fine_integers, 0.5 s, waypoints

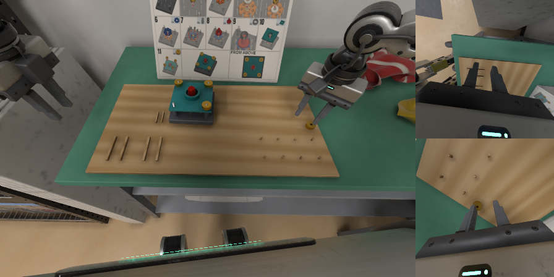R 385 -303 50, 0 1 -100, 71 71 1, 37. L 398 276 127, 0 0 -100, 97 -25 0, 28. Base. Head -6 56. Camera 110 -8 390, 56 -6 -83, -11 -99 0
38474,-30286,5040,12020,29025,103,3679,39774,27623,12680,24800,19246,9,2763,0,0,0,-1064,9769

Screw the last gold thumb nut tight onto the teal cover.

37524,-32262,4515,10859,29463,58,3679,39796,27605,12692,24873,19167,18,2705,-64,0,3,-1068,9766
